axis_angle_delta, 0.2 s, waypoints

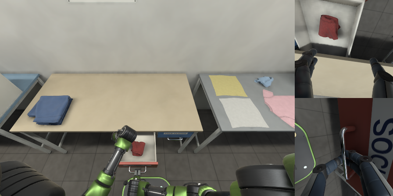R 234 68 660, 70 0 -72, 72 1 70, 0, tips 0 -2 143, 12 1 145, -12 2 145. L 412 172 856, 28 -1 -96, -6 100 -3, 126, tips 0 75 145, 12 -74 146, -12 -74 146. Base. Head 0 52. Camera 107 1 1697, 62 0 -78, 0 -100 0

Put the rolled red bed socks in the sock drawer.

right position: -0.1 0.0 0.2; rotation: 0.61 0.79 -0.05 0.1; gripper: 0.0; thumb: 0.0 2.1 -1.4; index: 0.0 -1.7 -1.0; middle: 0.0 -1.6 -0.9
left position: 0.1 6.3 1.2; rotation: -0.12 -0.70 0.71 4.2; index: 0.0 0.0 0.0; middle: 0.0 0.0 0.0
base: 0.0 0.0 0.0
head: 0.2 0.0
